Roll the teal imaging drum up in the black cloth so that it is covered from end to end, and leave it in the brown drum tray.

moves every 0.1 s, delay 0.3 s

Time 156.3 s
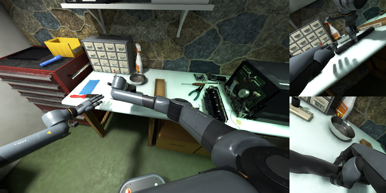C546 R474633383499600500547500588014t516524624i525565626m506544575r487540567e539584311 L423630347529590532470540414028t558397574i533357597m506347602r478359601e375565232 E489546

Rt503520495m500500497r500500497
Rm500500497r500500497
Rt504518496i498482494m500500497r500500497
Rt504513497i499487496m500500497r500500497
Rt504510498i499489497m500500497r500500497
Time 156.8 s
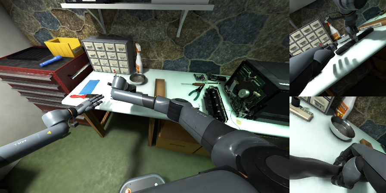C546 R474633383499600500547500588013t514525624i525564626m506544571r487540563e539584311 L423630347529590532470540414028t558397574i533357597m506347602r478359601e375565232 E489546

Rm500500497 Lr500501500
Ri499489497m500500497r500501498 Lr500497496
Rt503511498
Rm500501498r500501499
Rr500502499
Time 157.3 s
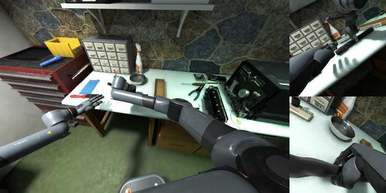C546 R474633383499600500547500588013t515524624i525564626m506544566r487540559e539584311 L423630347529590532470540414028t558397574i533357597m506347602r479360603e375565232 E489546

hold
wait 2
R500494500
R501488500
R500483500
R500480500t503512498i499488496
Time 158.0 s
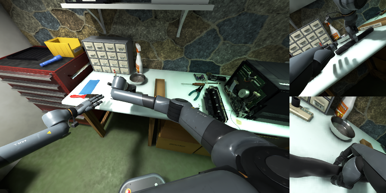C546 R474633383499600500547500588014t515524624i525564626m506545564r486543557e539584311 L423630347529590532470540414028t558397574i533357597m506347602r478359601e375565232 E489546

R501478500t503513498i499487496e503490505
R500478500t503515497i499485495 Lr500501500
R500481500t503517496i499484494 Lr500497496
R500485500t503519496i498482494
R500491500t504520495i499481493m500500499
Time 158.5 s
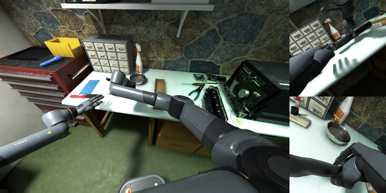C546 R474624383499600500547501588014t515524624i525564626m506545564r486543557e541581313 L423630347529590532470540414028t558397574i533357597m506347602r478359601e375565232 E489546

Rt504520495
hold
hold
hold
R504499501500497500500
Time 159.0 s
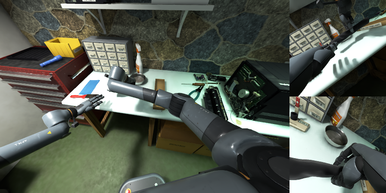C546 R474618383499600500547501588013t513525624i525564626m506545563r486543557e541579314 L423631347529590532470540414028t558397574i533357597m506347602r478359601e375565232 E489546

R508498501500494500500
R512498502500492500500
R515498503500490500500
R518498503500487500500
R521497503500485500500
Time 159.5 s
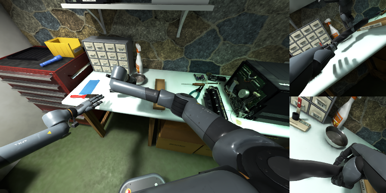C546 R476618384500600500541500591013t513525624i525564626m506545563r486543557e544579314 L423631347529590532470540414028t558397574i533357597m506347602r478359601e375565232 E489546

R524497504500484500500e536499500
R525496505500483500500 Lr500501500
R525496505500482501500 Lr500497496
R525497505500482501500
R525498504501483500500
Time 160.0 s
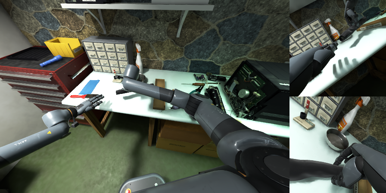C546 R487616386500600499516500599013t513525624i525564626m506545563r486543557e559580314 L423630347529590532470540414028t558397574i533357597m506347602r478359601e375565232 E489546

R525498504501483500500
R525499504500482500500
R525499505500482500500
R525500505500482500500e525490493
R525500505500482500500
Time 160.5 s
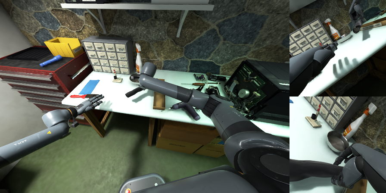C546 R501615388500600500482500598013t513525624i525564626m506545563r486543557e578579311 L423630347529590532470540414028t558397574i533357597m506347602r478359601e375565232 E489546

R525500504500483500500
R525501504500483501500
R525501505500482500500
R525502505500482500500
R523501504500483500500
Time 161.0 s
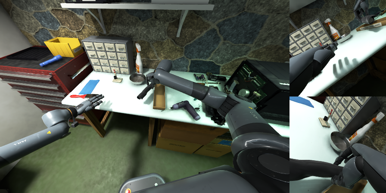C546 R515615391500600500450500587013t513525624i525564626m506545563r486543557e591575307 L423630347529590532470540414028t558397574i533357597m506347602r478359601e375565232 E489546

R521502503500485500500
R517501503500487500500 Lr500501500
R514501503500490500500 Lr500497496
R511500503500492500500
R508500501500494500500
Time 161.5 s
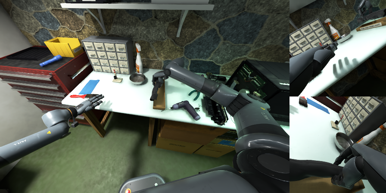C546 R527617393500600500426500567013t513525624i525564626m506545563r486543557e596571304 L423630347529590532470540414028t558397574i533357597m506347602r478359601e375565232 E489546

R504500500
hold
hold
hold
R500508500
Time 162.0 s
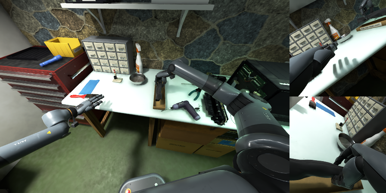C546 R532617394499600500419500558013t513525624i525564626m506545563r486543557e597570304 L423630347529590532470540414028t558397574i533357597m506347602r478359601e375565232 E489546

R500516500
R501520500
R502518500
R503517499
R503514499
R503512499
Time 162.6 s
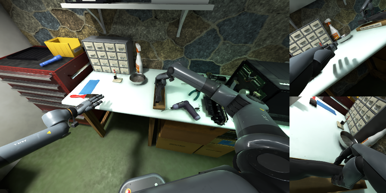C546 R532623394499600500419500558013t513525624i525564626m506545563r486543557e596572304 L423630347529590532470540414028t558397574i533357597m506347602r478359601e375565232 E489546

R503510499e501500499 Lr500501500
R502510499 Lr500497496
R501507500
R501505500
hold
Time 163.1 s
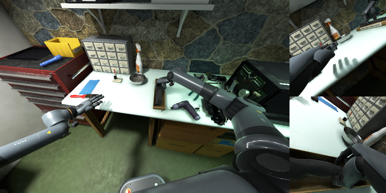C546 R533631394499600500419500558013t513525624i525564626m506545563r486543557e596575303 L423630347529590532470540414028t558397574i533357597m506347602r479359602e375565232 E489546

hold
hold
R500500500t505517496i499483494m500500501
R500501500t504508498i499494497m500499505r500499504
Rt504497499i501506499m500500506r500500506
R500500499t503494500i501510500m500499508r500498509
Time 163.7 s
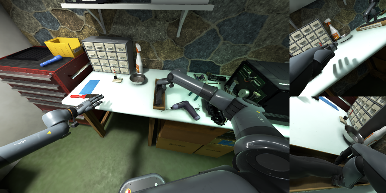C546 R534633394499600500419500558013t513525624i525564626m506545563r486543557e596576303 L423630347529590532470540414028t558397574i533357597m506347602r478359601e375565232 E489546

R500498500t503493500i501510500m500500507
R500498500t501493500m500500505
R500497500
R500497500t500495500m500500501 Lr500501500
R500496500i500504500 Lr500497496
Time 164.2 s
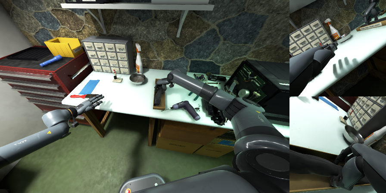C546 R534633394500600500419500558021t517521623i526572625m506544573r487541566e596576303 L423630347529590532470540414028t558397574i533357597m506347602r478359601e375565232 E489546

R500494499
R500486499t499497500i500503500
R500478500t499500500i500500501
R500469498t499502500i500498500
R498463494t500503500
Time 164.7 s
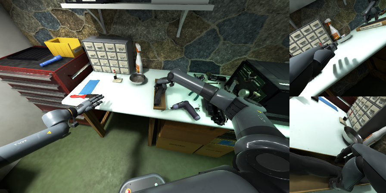C546 R534630394499600500419500558028t518516623i526576625m506544575r487540567e596575303 L423630347529590532470540414028t558397574i533357597m506347602r479359601e375565232 E489546

R498461486t500502500
R496462479
R497470479
R498479484
R498490492
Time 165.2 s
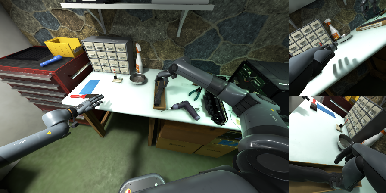C546 R533612389499600500419499559025t517518623i526574625m506544575r487540567e600569302 L423630347529590532470540414028t558397574i533357597m506347602r478359601e375565232 E489546

hold
hold
R500499500500499499500
hold
R500500500500500500500 Lr500501500
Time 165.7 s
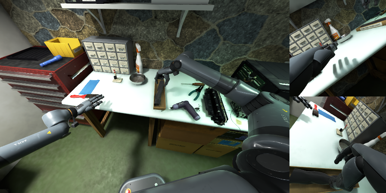C546 R532604384499600500419500559025t517518623i526574625m506544575r487540567e605565299 L423630347529590532470540414028t558397574i533357597m506347602r478359601e375565232 E489546

Lr500497496
hold
hold
hold
hold
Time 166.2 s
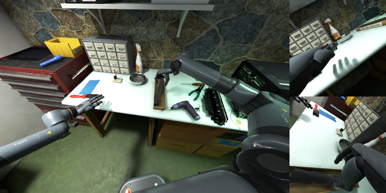C546 R532604384500600500419500558025t517518623i526574625m506544575r487540567e604565299 L423630347529590532470540414028t558397574i533357597m506347602r479360602e375565232 E489546

hold
hold
hold
hold
hold
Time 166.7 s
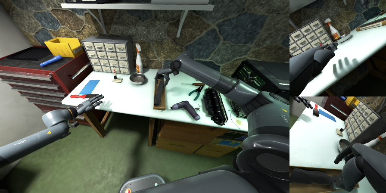C546 R532604384500600500419500558025t517518623i526574625m506544575r487540567e604565299 L423630347529590532470540414028t558397574i533357597m506347602r478359601e375565232 E489546

hold
hold
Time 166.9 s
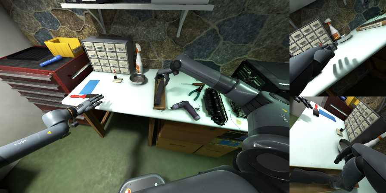C546 R532604384500600500419500558025t517518623i526574625m506544575r487540567e604565299 L423630347529590532470540414028t558397574i533357597m506347602r478359601e375565232 E489546

hold
hold
Lr500501500
Lr500497496
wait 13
Lr500501500
done
